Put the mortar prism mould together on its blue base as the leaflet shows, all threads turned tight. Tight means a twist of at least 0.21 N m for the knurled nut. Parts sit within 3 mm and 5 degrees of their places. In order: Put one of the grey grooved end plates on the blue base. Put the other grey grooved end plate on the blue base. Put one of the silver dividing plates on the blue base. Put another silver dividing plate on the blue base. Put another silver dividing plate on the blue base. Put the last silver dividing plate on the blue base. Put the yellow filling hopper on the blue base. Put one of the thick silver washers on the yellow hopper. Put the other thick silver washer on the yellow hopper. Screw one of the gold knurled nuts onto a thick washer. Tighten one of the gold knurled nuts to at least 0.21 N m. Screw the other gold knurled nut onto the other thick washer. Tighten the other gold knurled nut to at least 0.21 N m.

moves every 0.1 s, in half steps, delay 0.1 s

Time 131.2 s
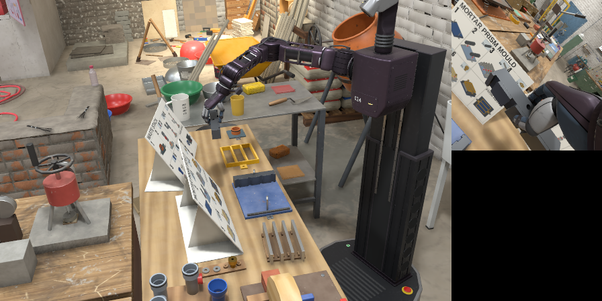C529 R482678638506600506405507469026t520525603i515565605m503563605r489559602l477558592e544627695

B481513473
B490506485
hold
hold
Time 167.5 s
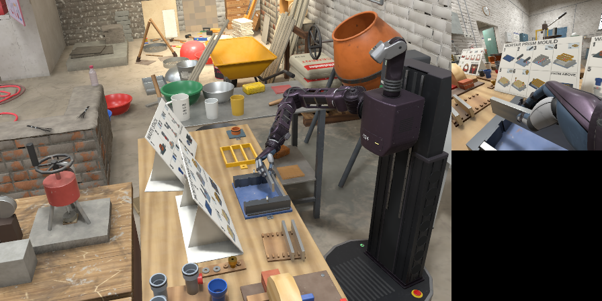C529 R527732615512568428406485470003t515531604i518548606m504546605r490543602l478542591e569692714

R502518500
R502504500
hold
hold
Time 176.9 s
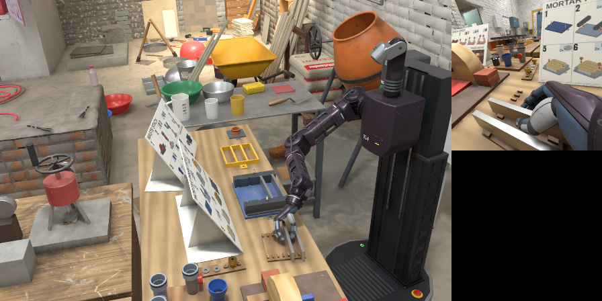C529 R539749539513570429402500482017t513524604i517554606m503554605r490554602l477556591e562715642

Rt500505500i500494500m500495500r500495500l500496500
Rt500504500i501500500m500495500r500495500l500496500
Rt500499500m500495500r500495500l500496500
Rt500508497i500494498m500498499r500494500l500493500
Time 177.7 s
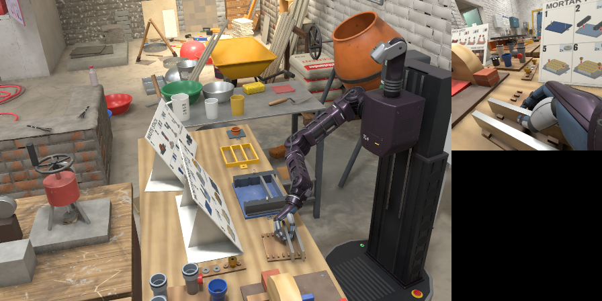C529 R539749539513570430402500482004t513531604i518547605m504547604r489545602l476544591e562715642

R502446502498500500500t506541471
R502420506
R502408524i498473485e472456524
R497408550500498502500e465454550
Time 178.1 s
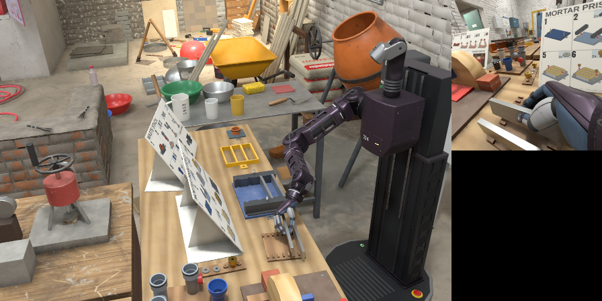C529 R539741539513569429402500482003t514532603i518548606m504547604r489544602l477543591e560712643

R496430580498496504500e469468580
R495458603498494506500e477480604
R494482615498494506500t505539472i498472484e488488619
R494494617498494506500e500494620
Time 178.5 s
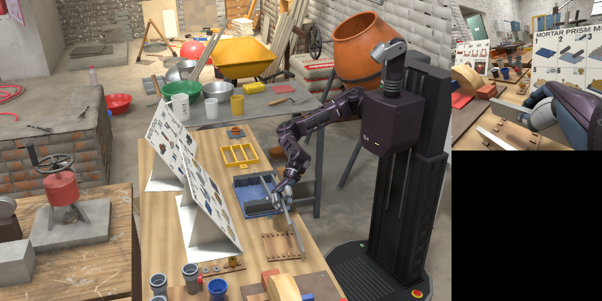C529 R538727553512569429402497480003t514532603i518548606m504547604r489544602l477543591e554705657

R494498617498496506500e508490622
R492498617498494506500e518486621
R484498615498494506500e524474621
R476498616499494508500t504539473r501494497e532468616
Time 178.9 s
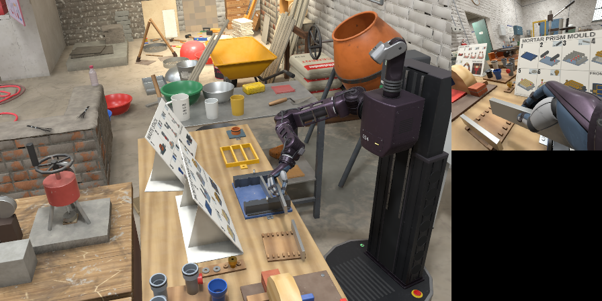C529 R536726580512569429403492476003t515532603i518548606m504547604r489544602l477543591e557702687

R466498613499494508500e535460606
R453496603498494506500
R440498590500496506500
R431500573500496506500
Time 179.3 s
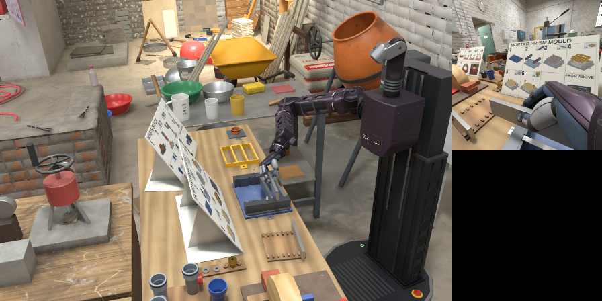C529 R529727599512569428405488473003t514532603i518548606m504546604r489544602l477543591e562697703

R436512557500496506500
R449524540498498504500
R470536524
R489536511
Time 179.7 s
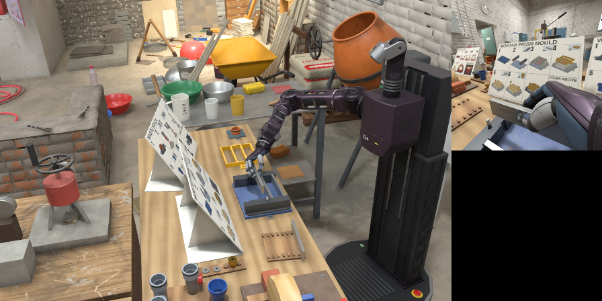C529 R517730611511569428406484470003t514532603i518548606m504546604r489544602l477543591e565692708

R498526502t503539473m500489494
R502512500
hold
hold
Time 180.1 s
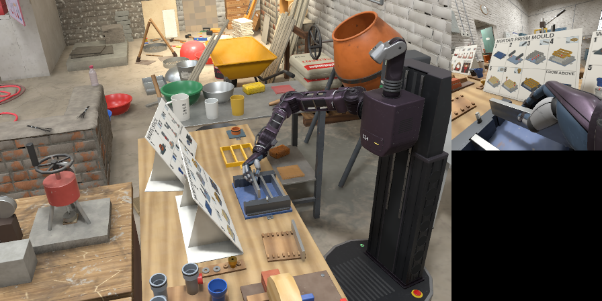C529 R514736613511569428406484471003t514532603i518548606m504546604r489544602l477543591e565694708

hold
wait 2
R504496500500498502500t502539474i498471483
R506494502502498504500
R506494504504498506500
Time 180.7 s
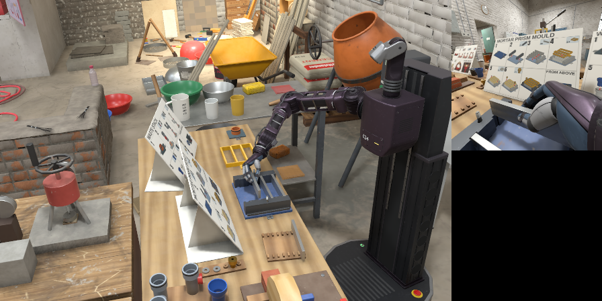C529 R515736613511569429406484470003t514532603i518548606m504546604r489544602l477543591e565694708

R506498502504498504500
R504502500
R504506498502500502500
R504508498
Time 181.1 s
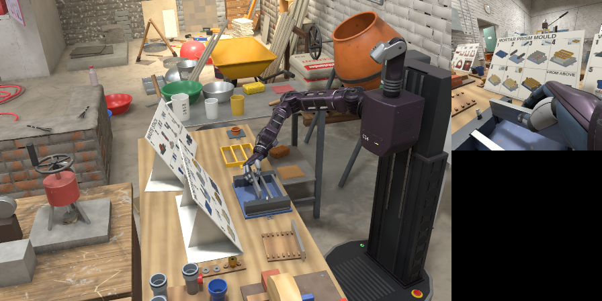C529 R515737613510571430407483469003t514531603i518548606m504546604r489544602l477543591e565694708

R504506496
R504504494
R504502496496500500500
R504502498494500498500
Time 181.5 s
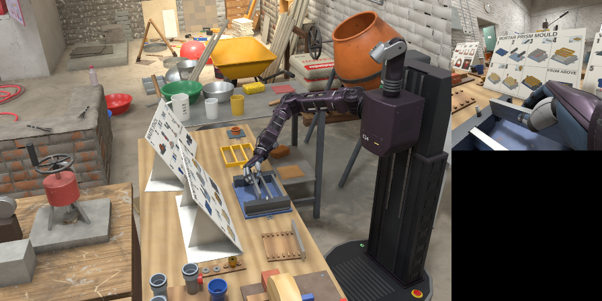C529 R515738613510571430407482469003t513531603i518548606m504546604r489544602l477543591e565695707

R504502500494500498500
R504502500496500498500
R502504500496500500500
R502506502496500500500
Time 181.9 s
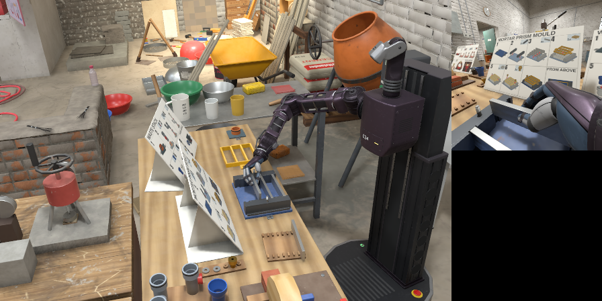C529 R515739613510568428406482470003t513531603i518548606m504546604r489544602l477543591e565697707

R504508502496498500500t502539475m500490495
R504508500
R504508500
R504508500
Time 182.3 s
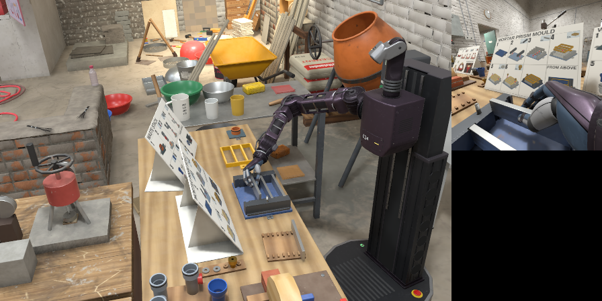C529 R515741613511567426407481469003t513531604i517548606m502546605r489544602l477543591e566698707

R504508500
R504508500
R504508500
R504508500
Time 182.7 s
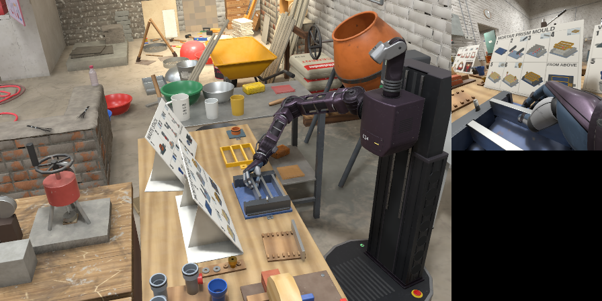C529 R515744613511567426407481469003t513531604i517548606m501546605r489544602l477543591e566699707

R504508500
R504510500
R504510500
R504508500
